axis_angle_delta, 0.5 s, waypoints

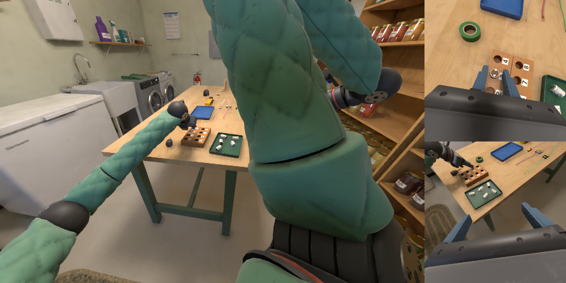R 305 -629 228, 80 3 -59, 12 -99 12, 110. L 757 -448 64, 46 -53 -71, -76 -65 0, 31. Camera 119 -67 430, 64 -55 -54, -65 -76 0

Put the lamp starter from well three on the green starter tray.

right position: 0.0 0.1 0.0; rotation: -0.83 -0.55 -0.03 0.1
left position: 0.3 -0.3 -1.4; rotation: -0.42 -0.81 -0.42 0.9
